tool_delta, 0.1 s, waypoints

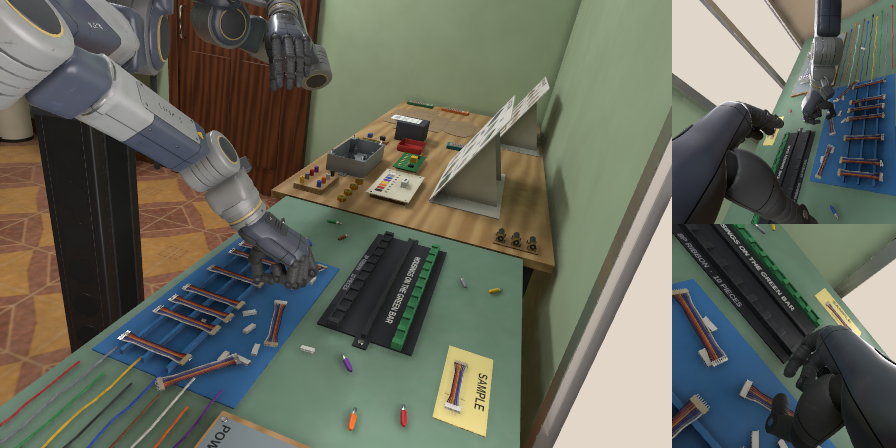R -34 438 642, 1 100 0, 100 -1 -3, 10, tips 18 29 106, 17 65 108, 6 43 74, -10 40 66, -21 39 60. L -91 172 941, 6 97 -25, -24 26 94, 96, tips 15 12 123, 21 -106 124, 4 -106 125, -13 -107 122, -28 -104 102. Base. Camera 490, 5 44 90, 99 -12 0

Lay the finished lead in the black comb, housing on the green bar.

R494498515500500499501i500500500m500500500r500499500l500500499 L500500500500500500500 B500500501
